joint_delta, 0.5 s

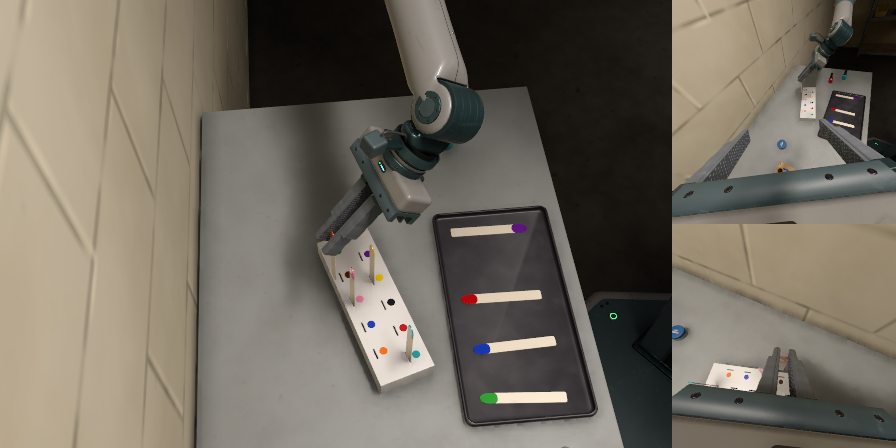R joints 75 76 -98 134 -150 74 92, 543 -441 164, 60 -22 -77, -35 -94 0, 15. L joints 69 21 -43 81 -82 85 -45, 688 -9 375, -5 -79 -62, -99 10 -5, 128. Torso joints 830. Camera 912 35 1144, -34 -42 -84, -74 67 -4

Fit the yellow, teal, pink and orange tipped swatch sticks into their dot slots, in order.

R518401517468536565528485 L500500500501500500501500
